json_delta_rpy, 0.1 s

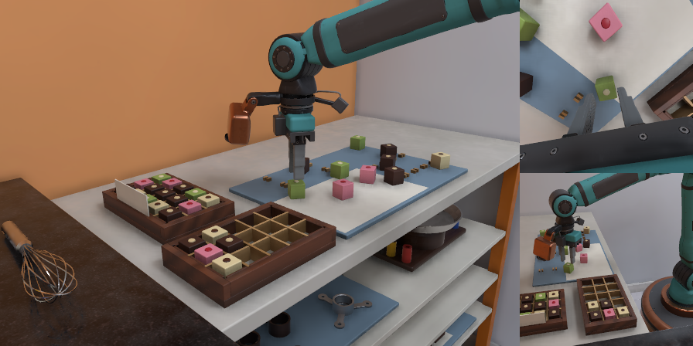R 647 278 68, 0 0 -100, -95 33 0, 34. Camera -91 720 371, 85 -41 -34, -45 -89 -3

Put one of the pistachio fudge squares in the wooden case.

{"arm": {"position": {"x": 0.0, "y": 0.0, "z": -5.1}, "grip": 0.37}}
